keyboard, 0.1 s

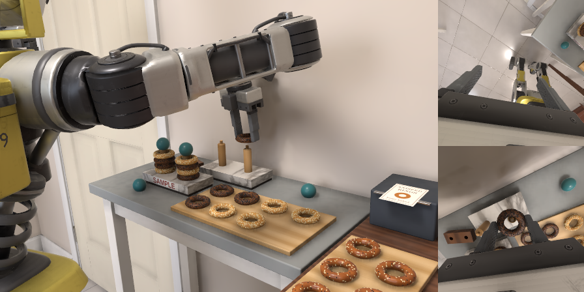R 54 265 1008, 11 99 8, 58 0 -81, 55. L -496 93 1011, 0 100 0, 92 0 -39, 110. Base. Camera 1233, -2 28 96, 100 6 0

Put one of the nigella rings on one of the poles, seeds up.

R> d1 f10 x3
